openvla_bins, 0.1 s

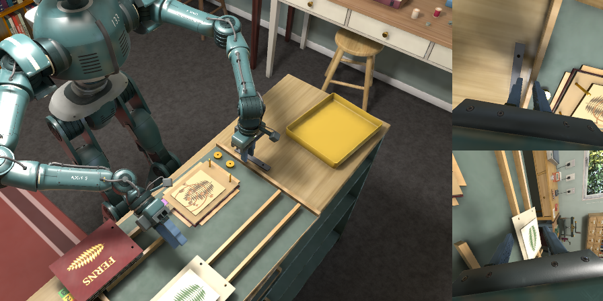R -126 237 1087, 66 75 2, 38 -31 -87, 60. L 68 14 1343, 0 64 77, -67 57 -48, 22. Base. Camera 1085, 0 -65 -76

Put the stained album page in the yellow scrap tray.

128 128 128 128 128 128 139 127 132 131 128 128 128 51 128 128 128
